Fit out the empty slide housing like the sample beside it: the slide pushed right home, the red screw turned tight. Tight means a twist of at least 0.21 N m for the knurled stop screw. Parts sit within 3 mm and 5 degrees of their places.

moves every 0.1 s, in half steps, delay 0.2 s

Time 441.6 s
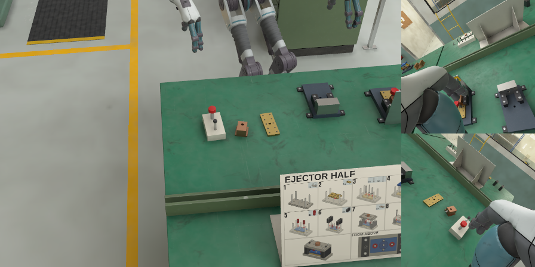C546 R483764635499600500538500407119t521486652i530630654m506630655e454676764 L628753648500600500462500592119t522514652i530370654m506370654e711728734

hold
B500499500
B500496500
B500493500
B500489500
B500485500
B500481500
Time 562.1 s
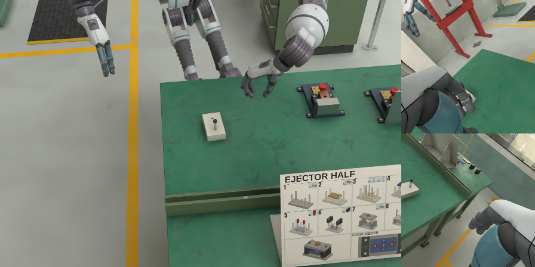C546 R404764602499600500538500407119t521486652i530630654m506630655e375677732 L544793581501600502598500479027t521466653i534418654m509419654e603746675

L400528458497470501500e449504481
L405532458497470501500e449510481
L414530462497474501500e451516482
L434530472497480501500e465528486
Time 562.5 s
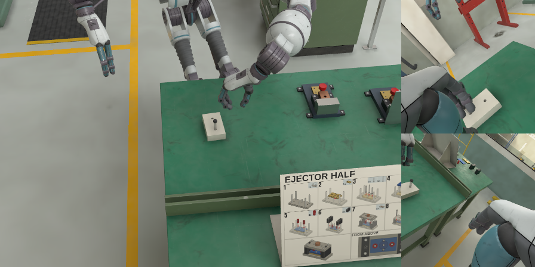C546 R404764602499600500538500407119t521486652i530630654m506630655e375677732 L522797572501600501600499501027t521466653i534418654m509419654e591746670

L458526481497486501500
L483516490
L495508497
hold
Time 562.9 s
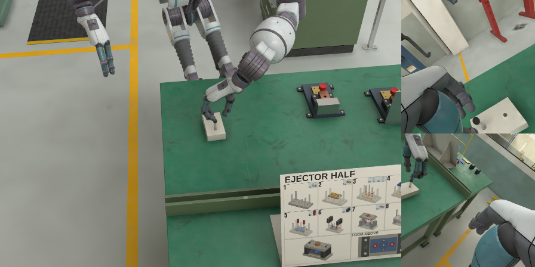C546 R403764602499600500538500407119t521486652i530630654m506630655e375677732 L508803566500600501599500517027t521466653i534418654m509419654e582751666

hold
L496514505e507516499
L491528509e513532500
L495534506
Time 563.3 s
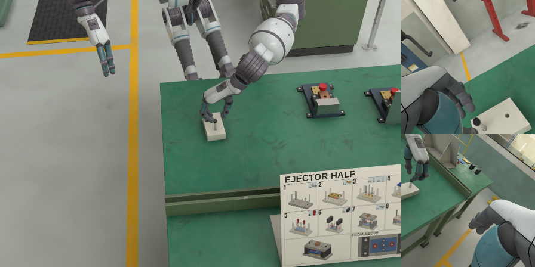C546 R404764602499600500538500407119t521486652i530630654m506630655e375677732 L507804566500600500598500517027t521466653i534418654m509419654e581751666

L499530502
L500516500
hold
hold
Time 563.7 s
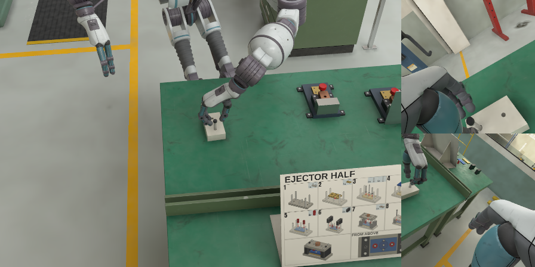C546 R404764602499600500538500407119t521486652i530630654m506630655e375677732 L506810567500600500598500517027t521466653i534418654m509419654e583757666

hold
L503500499t500499500i500501500m500501500
Lt500495500i500504500m500505500
L501500498
Lt500496500i500504500m500505500
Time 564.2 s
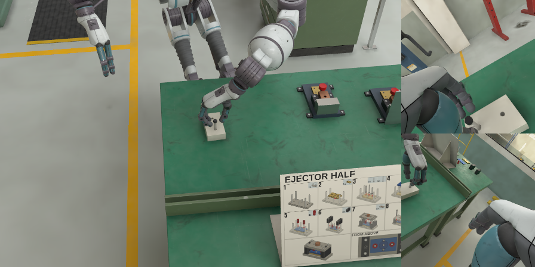C546 R404764602499600500538500407119t521486652i530630654m506630655e375677732 L506810567500600500598500517027t521466653i534418654m509419654e583757666

Lt500496500i500504500m500505500
Lt500496500i500504500m500505500
Lt500496500i500505500m500505500
Lt500496500i500505500m500505500
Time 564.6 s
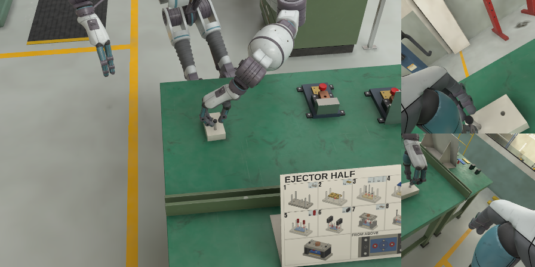C546 R404764602499600500538500407119t521486652i530630654m506630655e375677732 L506810567500600500598500517016t522460653i534423654m509425655e583757666

Lt500496500i500505500m500505500
Lt500501500i499500500m500505500
Lt500498499i500501499m500501499
Lt500494498i499503499m500501499
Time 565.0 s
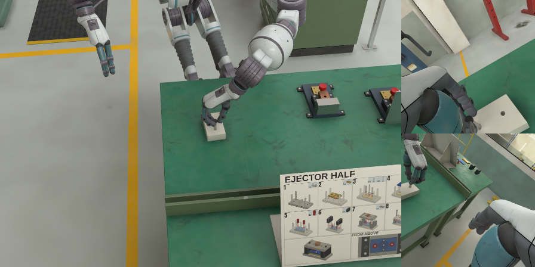C546 R404764602499600500538500407119t521486652i530630654m506630655e375677732 L506810567500600500598500517007t521457653i534428655m509431655e583757666

Lt501491498
Li499504499m500502499
L500496500
L500490500i499505498m500503498
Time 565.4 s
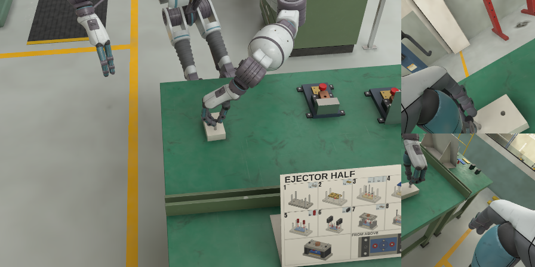C546 R404764602499600500538500407119t521486652i530630654m506630655e375677732 L506810567500600500598500517005t521455653i534429655m509432654e583757666

L500484500
L500480500
L500476500
L500474500t501493498i499505499m500502500
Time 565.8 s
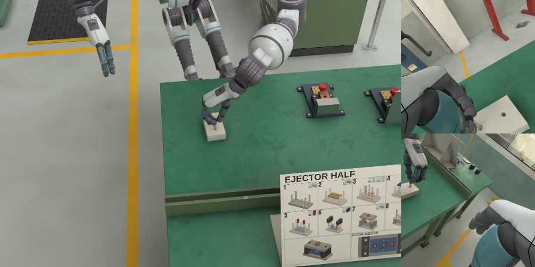C546 R404764602499600500538500407119t521486652i530630654m506630655e375677732 L506809567500600500598500517004t521455653i534429655m509433654e583756666

L500474500
L500476500
L500484500t501492498i499506498m500503499
hold
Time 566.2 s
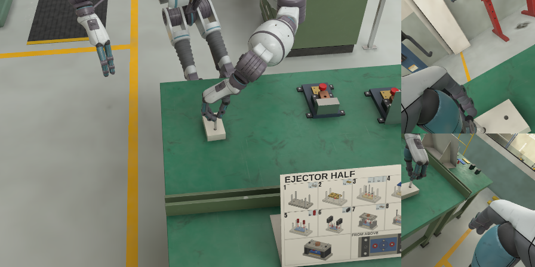C546 R404764602499600500538500407119t521486652i530630654m506630655e375677732 L506804567500600500598500517004t521455653i534428655m509433654e583754666

hold
Li499506498
L504498502t501491497
L522492504502496501500e519488507
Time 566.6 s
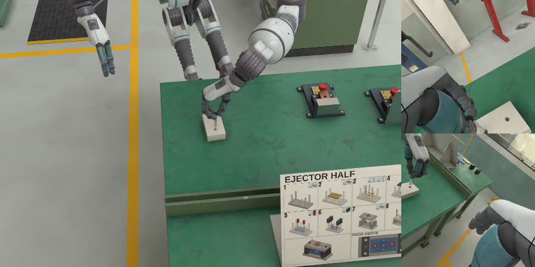C546 R404764602499600500538500407119t521486652i530630654m506630655e375677732 L506801567500600500598500517004t521455653i534429655m509433654e582753666

L547484508504494502500
L571480513504490500500m500503498
L583480516506490501500i498507498
L587480516508488502500e563484527
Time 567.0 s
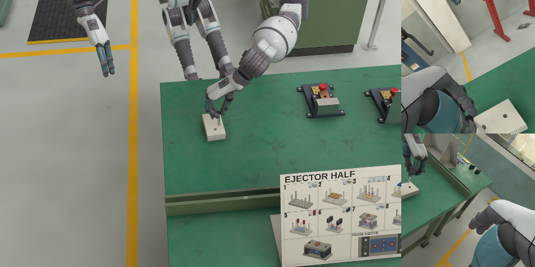C546 R403764602499600500538500407119t521486652i530630654m506630655e375677732 L511800567500600501598500520003t521454653i534429655m509433654e586752667

L587482516508488502500
L587484516506488501500
L589486517509488500500e555494530
L589486517509488500500e549490527
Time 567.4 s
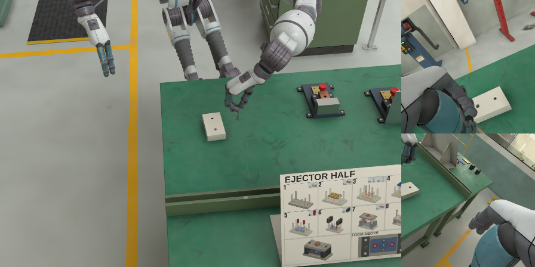C546 R404764602499600500538500407119t521486652i530630654m506630655e375677732 L529796571499600506596499528003t521454653i534429655m509433654e600749673

L589486517507488499500e550492530
L588488519507488499500e549492532
L588488519509490500500e540490527
L588488519509490500500e538494527
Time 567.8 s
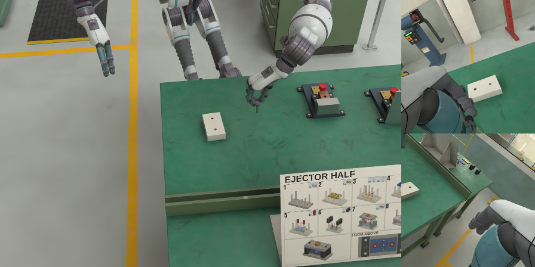C546 R404764602499600500538500407119t521486652i530630654m506630655e375677732 L548793575498599511593498536003t521454653i534429655m509433654e612748679

L586490518507488499500e538492527
L589492517507488499500e538496528
L588488519507488499500e536496528
L587496521510488498500e531500528
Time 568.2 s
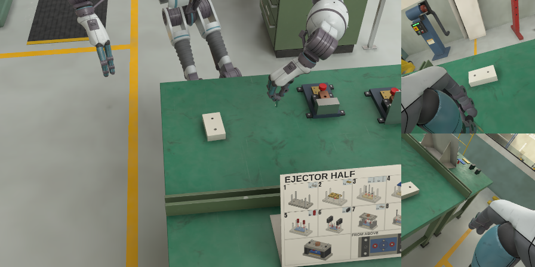C546 R404765602499600500538500407119t521486652i530630654m506630655e375677732 L567791580497599516590495544003t521455653i534429655m509433654e621747686

L588494519508488497500e528494522
L588494519507488499500e528490526
L589502521507490499500
L589500521508490497500
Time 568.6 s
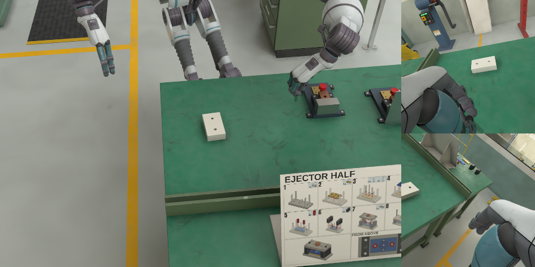C546 R404764602499600499538500407119t521486652i530630654m506630655e375677732 L585789584496598521585492551003t521455653i534429655m509433654e628745691

L587506522508488497500
L584512523508488497500e525504522
L579520525508490497500t502491497i499507497m500502499e523502526
L557526524505492498500e523504522
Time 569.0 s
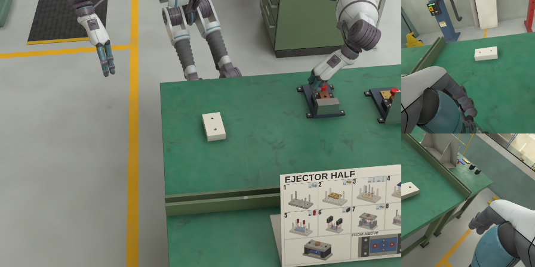C546 R404764602499600500538500407119t521486652i530630654m506630655e374676732 L604789589495596526581488558003t521455653i534429655m509433654e634746697

L532526517503496499500
L513520510
hold
hold
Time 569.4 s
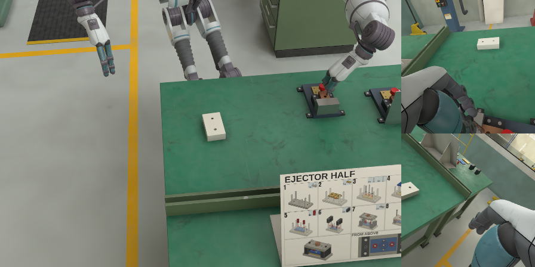C546 R404764602499600499538500407119t521486652i530630654m506630655e374676732 L617794594495595530577485562003t521454653i534429654m509433654e639747701

hold
hold
hold
L498506504501500503500
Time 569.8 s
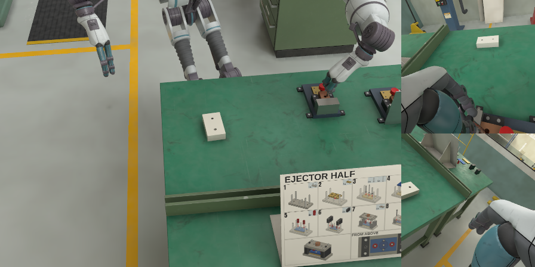C546 R404764602499600500538500407119t521486652i530630654m506630655e375677732 L617795594495595530577485562003t521454653i534429654m509433654e639748702

L497512507500498504500
L497510505
hold
hold
hold
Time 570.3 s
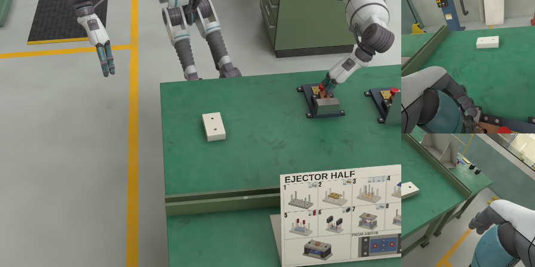C546 R404764602499600500538500407119t521486652i530630654m506630655e375677732 L617797595493595530577486563003t521454653i534429654m509433654e641749703

Lt503491498m499502500
hold
hold
L500502500t503492498m500501499
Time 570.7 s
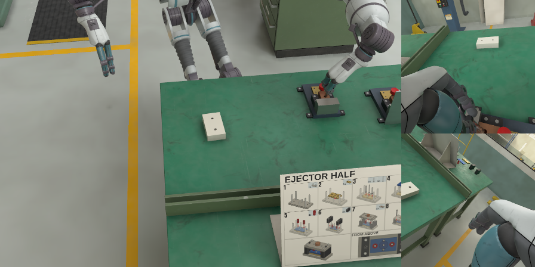C546 R404764602499600500538500407119t521486652i530630654m506630655e375677732 L616797595493595530577486563003t521454653i534429654m509433654e641749703

Lt503494498i498506498
L499504502
L499504502
L501506503
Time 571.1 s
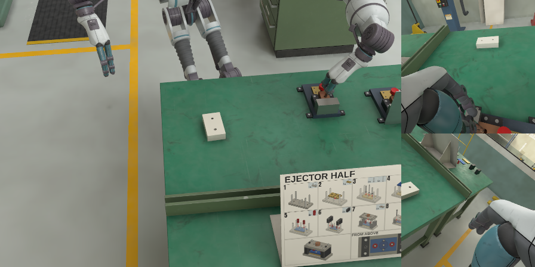C546 R404764602499600500538500407119t521486652i530630654m506630655e375677732 L616797595493595530577486563003t522454653i534429655m508433654e641750703

L499508502
L498512504
L500516504
L500520504
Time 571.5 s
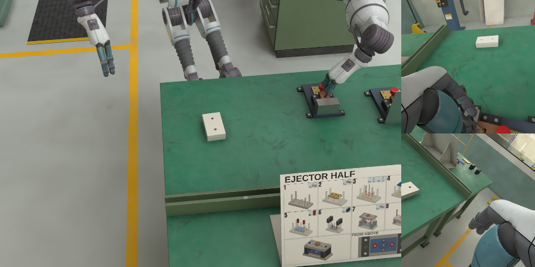C546 R404764602499600500538500407119t521486652i530630654m506630655e375677732 L616799596493595530577486563003t522455653i534429655m509433654e641750704

L500522504
L499520506
L500518504
L501512503t501494498
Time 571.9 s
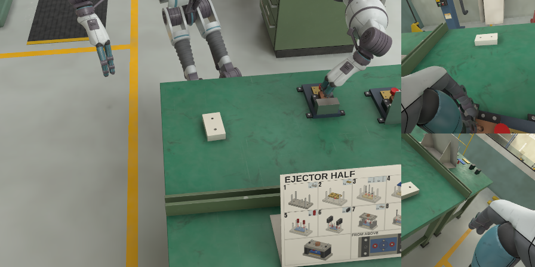C546 R404764602499600500538500407119t521486652i530630654m506630655e375677732 L616803597493595530577486562003t522455653i534429655m509433654e643752705

Lm500500501
L500504500t501492498
Li499507498m500501500
Lt501490498
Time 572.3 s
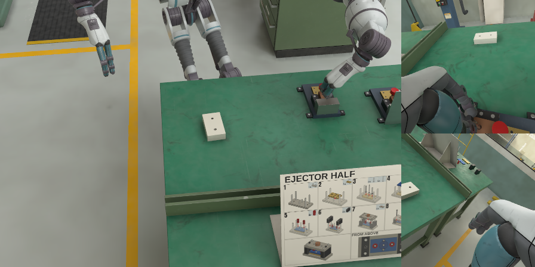C546 R404764602499600500538500407119t521486652i530630654m506630655e375677732 L616805597493595530577486563003t522455653i534429655m509433654e644753705

L500502500496500498500
L500502500493502497500
L500504500e507494510
hold
